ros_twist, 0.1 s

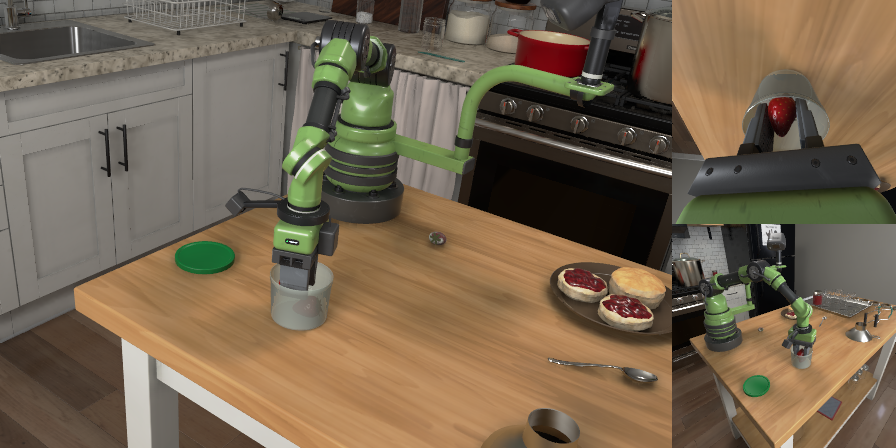R 383 154 55, 0 0 -100, -92 -39 0, 29. Camera 1044 639 547, -75 -49 -44, -58 81 9

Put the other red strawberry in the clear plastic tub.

twist: {linear: {x: 0.000, y: 0.000, z: 0.000}, angular: {x: 0.00, y: 0.00, z: 0.00}}
gripper: {position: 0.028}
